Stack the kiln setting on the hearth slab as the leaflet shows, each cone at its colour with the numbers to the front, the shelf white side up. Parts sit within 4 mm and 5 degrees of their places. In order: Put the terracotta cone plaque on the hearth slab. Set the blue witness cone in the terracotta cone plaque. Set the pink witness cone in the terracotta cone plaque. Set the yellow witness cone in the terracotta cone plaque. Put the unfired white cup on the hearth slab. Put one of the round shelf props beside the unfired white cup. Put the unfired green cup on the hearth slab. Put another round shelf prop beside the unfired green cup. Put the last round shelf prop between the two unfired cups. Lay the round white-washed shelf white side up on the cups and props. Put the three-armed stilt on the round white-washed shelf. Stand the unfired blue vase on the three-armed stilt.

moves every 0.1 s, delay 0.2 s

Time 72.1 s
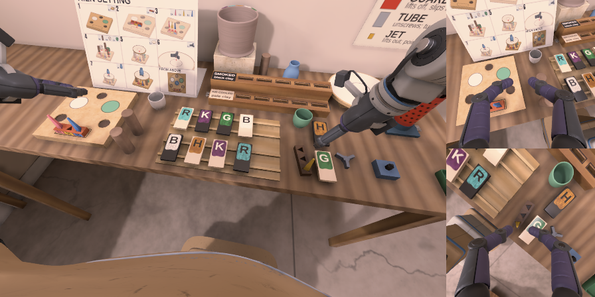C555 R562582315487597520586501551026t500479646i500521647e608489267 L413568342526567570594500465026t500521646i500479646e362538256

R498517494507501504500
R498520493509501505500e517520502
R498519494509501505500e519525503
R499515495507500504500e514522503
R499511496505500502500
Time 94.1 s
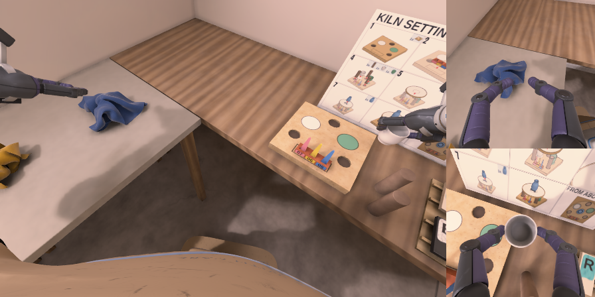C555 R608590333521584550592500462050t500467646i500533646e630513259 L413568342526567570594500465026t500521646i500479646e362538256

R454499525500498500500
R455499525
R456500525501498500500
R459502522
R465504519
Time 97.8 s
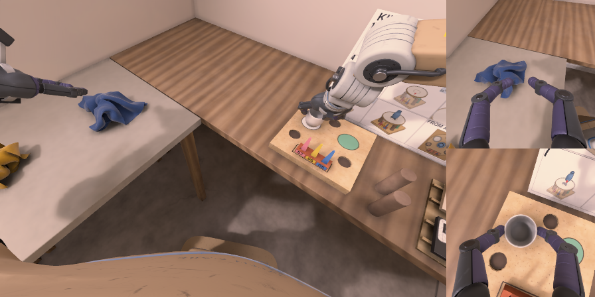C555 R574600353519584551594500466054t500465646i500535646e599517286 L413568342526567570594500465026t500521646i500479646e362538256

R500489499
R501480498i500502500
R504473495499501500500
R507469490498502501500
R514471479496503503500
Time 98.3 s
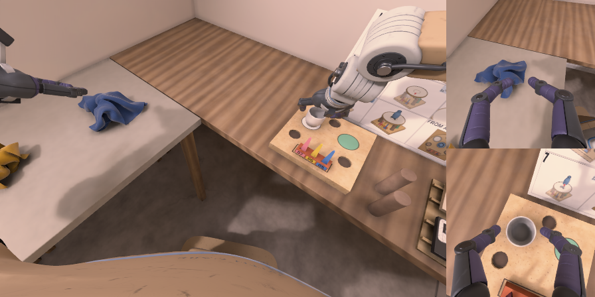C555 R574594353519584551594500466070t500456646i500543647e599513285 L413568342526567570594500465026t500521646i500479646e362538256

R522476468494503504500e522477480
R528483460493504504500e526476475
R531489456491506505500e527482473
R532495453490507505500e527485471
R532498453489507505500e527491471
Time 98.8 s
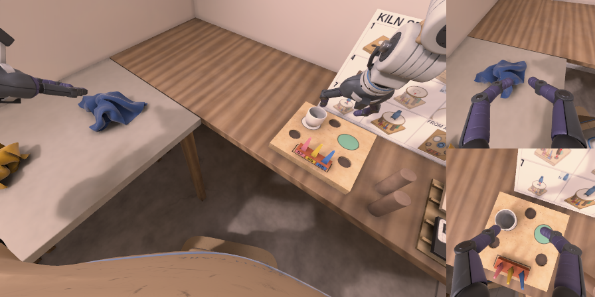C555 R586582336516590541591502459070t500456646i500543647e612502274 L413568342526567570594500465026t500521646i500479646e362538256

R532499453489507505500e527495470
R532500454489506505500e524495469
R530500456490505504500e521497469
R528501459492505503500e519502472
R524504465494504502500
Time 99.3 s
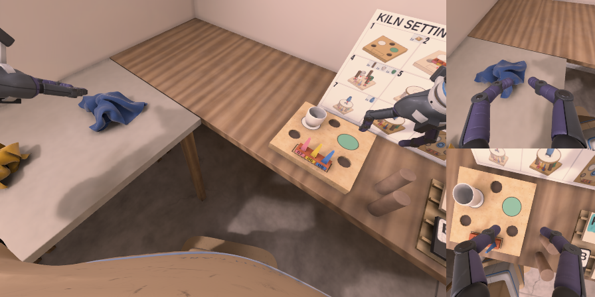C555 R600582314512596524586502449070t500456646i500543647e626499257 L413568342526567570594500465026t500521646i500479646e362538256

R519507472495503501500
R512509482496502501500
R506508490
R503505495
hold
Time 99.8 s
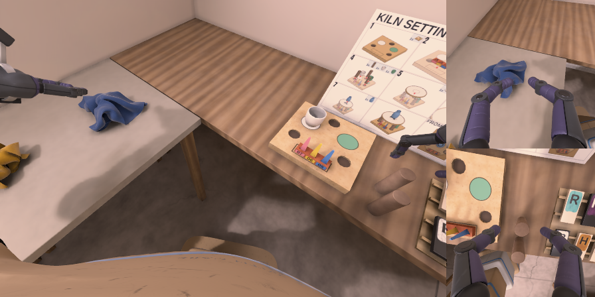C555 R610586300510598515583500444070t500456646i500543647e633502248 L413568342526567570594500465026t500521646i500479646e362538257

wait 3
R500499499
hold
hold
R497505498t500511500i500489500
R494512497500501500500t500504500i500494500
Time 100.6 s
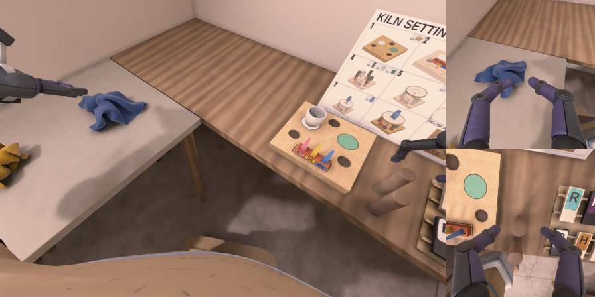C555 R610586300510598515583500444069t500456646i500543647e633503248 L413568342526567570594500465026t500521646i500479646e362538256

R496515497t500504500i500496500
R499515498t500505500i500495500
R500512499t500504500
R500508499t500504500
R501504499t500503500i500496500
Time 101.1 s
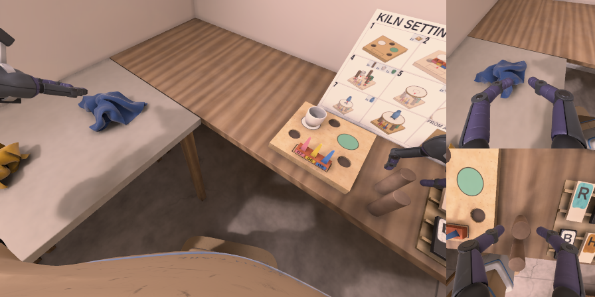C555 R608594299510598514583500444052t500466646i500534647e633506250 L413568342526567570594500465026t500521646i500479646e362538256

Rt500507499i500491498
Rt500501500i500500499
Ri500502500
hold
hold
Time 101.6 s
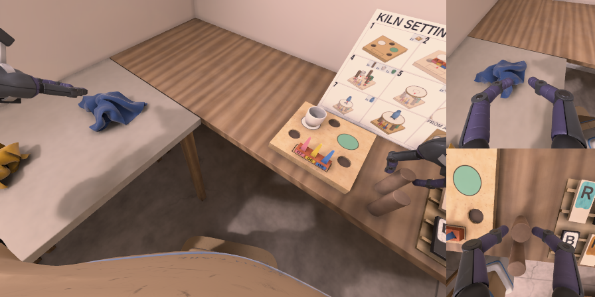C555 R609595299510598514583500444044t500469646i500530646e633507251 L413568342526567570594500465026t500521646i500479646e362538256

Rt500499500
hold
Rt500505500i500496500
Rt500505500
R500500499t500505500i500496500
Rt500505500i500496500
Rt500505500i500496500
Rt500505500i500496500
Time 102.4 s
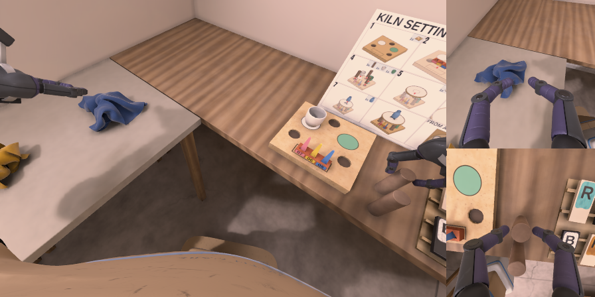C555 R609595299510598515583500444038t500473646i500528646e633507251 L413568342526567570594500465026t500521646i500479646e362538256

Rt500505500i500496500
Rt500501500i500499500
Rt500504498i500494498
Rt500507497i500488496
Rt500508497i500487496
R500498499t500508498
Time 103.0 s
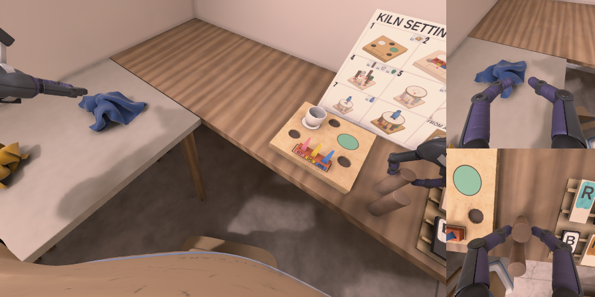C555 R609595299510598515583500444030t500478646i500525646e633507251 L413568342526567570594500465026t500521646i500479646e362538256

R500492499
R500484499i500488497
R499473500
R496465502
R488460509e484474505
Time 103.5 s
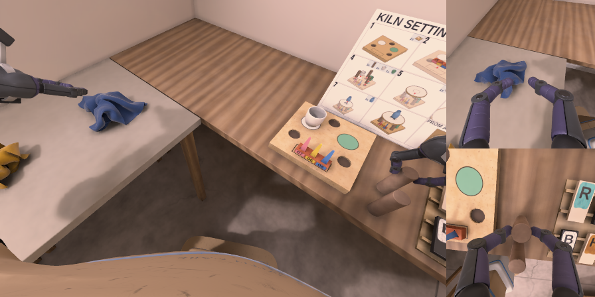C555 R608591299510598515583500444029t500478646i500524646e633504249 L413568342526567570594500465026t500521646i500479646e362538256

R479460517e473465512
R469468525e466468522
R462478531e462478531
R460488534
R458495536500501500500
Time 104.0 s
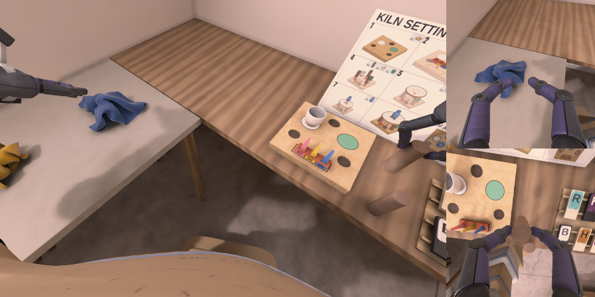C555 R598573308510598514583500444029t500478646i500524646e619490257 L413568342526567570594500465026t500521646i500479646e362538257

R457500536
R458503534
R459505534501500501500
R461508533
R463513532
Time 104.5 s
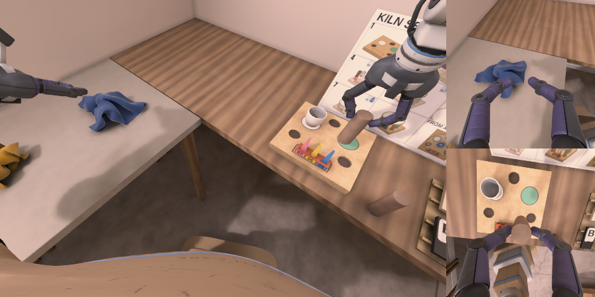C555 R575572327511599513582499443029t500478646i500524646e596491276 L413568342526567570594500465026t500521646i500479646e362538256

R468518527
R478523519
R489524510
R497521504501501500500
R500514500
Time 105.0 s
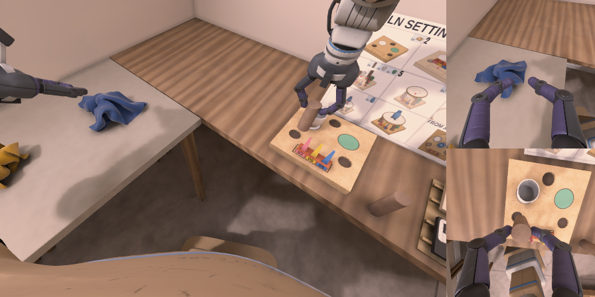C555 R559582341510599513582499443029t500478646i500524646e578500286 L413568342526567570594500465026t500521646i500479646e362538256

hold
R501501498
hold
hold
hold
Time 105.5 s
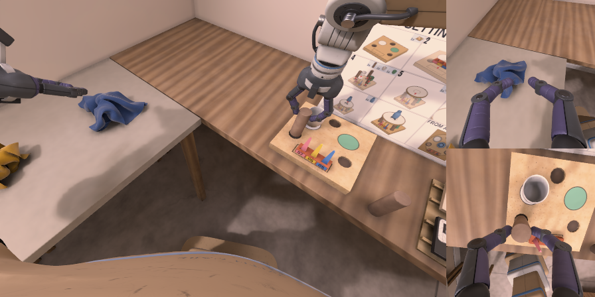C555 R558588342510598514581500442029t500478646i500524646e578503287 L413568342526567570594500465026t500521646i500479646e362538256

hold
hold
hold
hold
R502498498
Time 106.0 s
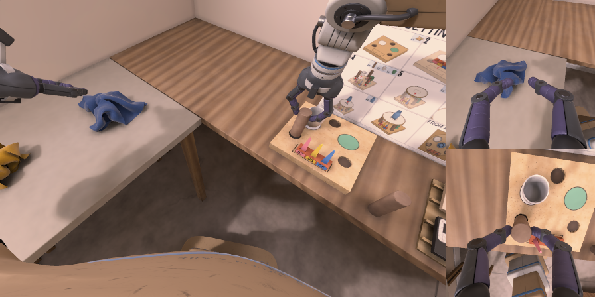C555 R558588342510598514581500442029t500478646i500524646e578503287 L413568342526567570594500465026t500521646i500479646e362538256

hold
hold
hold
R501499498
R502502498501500500500
R502504499501500501500
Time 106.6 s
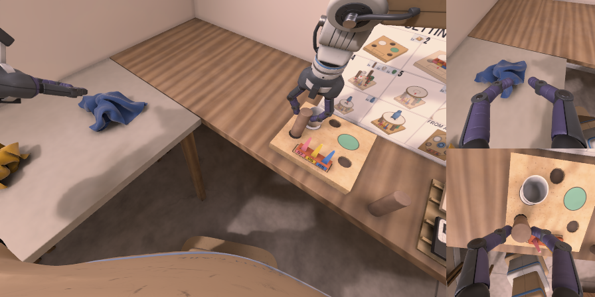C555 R558588342510598514581500442029t500478646i500524646e579503287 L413568342526567570594500465026t500521646i500479646e362538256

R502504499
R501504499
R501504498
R501503498
hold
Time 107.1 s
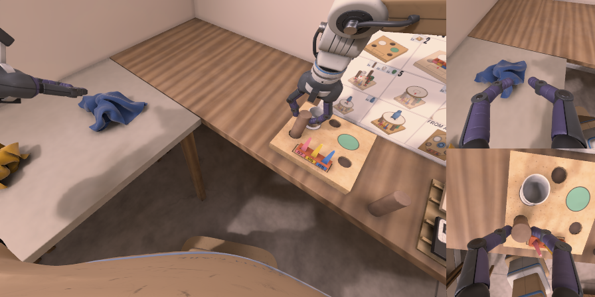C555 R559591342510598515581501442029t500478646i500524646e580504287 L413568342526567570594500465026t500521646i500479646e362538256

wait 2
Rt500504499i500494499
Rt500500501i500499500
R501498498t500498500i500502500
Rt500496500i500504500
R501499499t500489499i500511500
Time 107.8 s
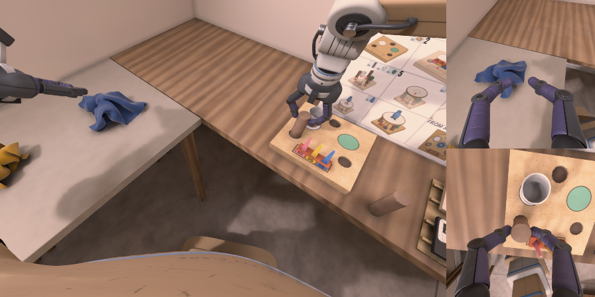C555 R559591342510598515581501442031t500476647i500524646e580504287 L413568342526567570594500465026t500521646i500479646e362538256

R501497499t500479499i500518500
R502486499t500484500i500515500
R505474499500502499500
R514463498500503499500
R523457496500504499500
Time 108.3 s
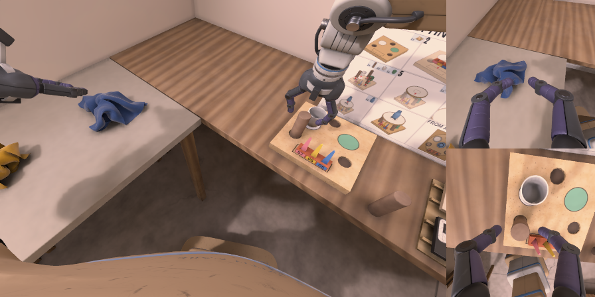C555 R560586342510598515581500441068t500457646i500542647e580502286 L413568342526567570594500465026t500521646i500479646e362538256

R535459492500506498500
R543466488499506498500
R549475485499506498500e520482483
R553483483500507497500e524485483
R554490482500508497500e526491484
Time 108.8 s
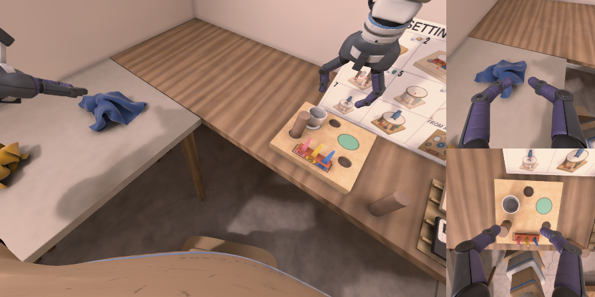C555 R581567337515598513574498433069t500456646i500543646e588490278 L413568342526567570594500465026t500521646i500479646e362538256

R554495481500508497500
R554499481499508497500
R555502480500508497500
R554505479500509497500
R552507479500509496500
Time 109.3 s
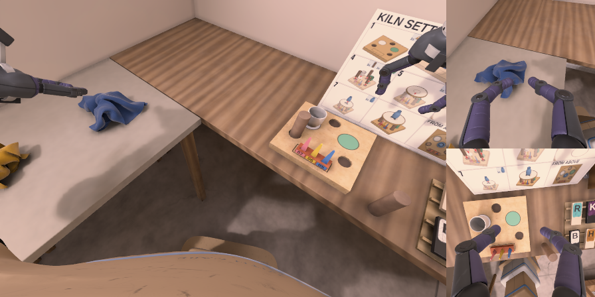C555 R607565329521597511564495423070t500456646i500543646e604488269 L413568342526567570594500465026t500521646i500479646e362538256

R553508478500509496500
R552508477501509496500
R551508476501509496500
R551509474501510495500
R551509472501510495500
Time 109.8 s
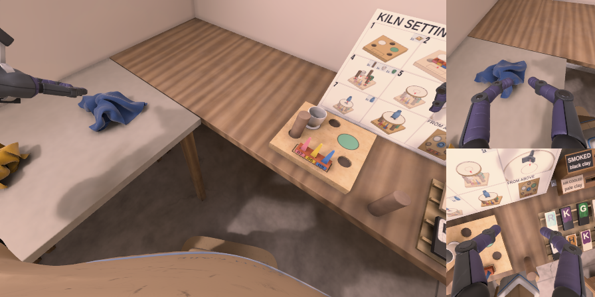C555 R635570318528596507550492414070t500456646i500543646e618491260 L413567342526567570594500465026t500521646i500479646e362538256

R549509471501509496500
R549509470502509496500
R547509470502509495500
R546509469502509495500
R546509467502509495500
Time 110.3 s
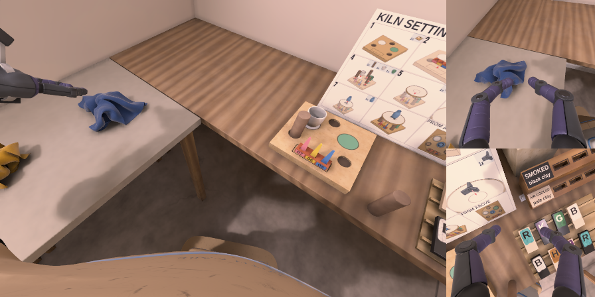C555 R661575303536593504534491406070t500456646i500543646e630498249 L413567342526567570594500465026t500521646i500479646e362538256

R544509465502509495500
R544509464502509495500
R543509463502509495500
R542509462502508495500
R540509462502508496500e512528476
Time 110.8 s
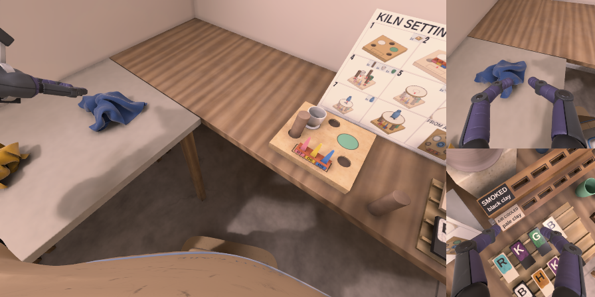C555 R687581283544590501516493402070t500456646i500543646e639509235 L413567342526567570594500465026t500521646i500479646e361538256

R539508461502508496500e510530477
R539509459502507495500e508527477
R539509459502506495500e506525478
R539508459502506495500e503521480
R537508459502506496500e502516484
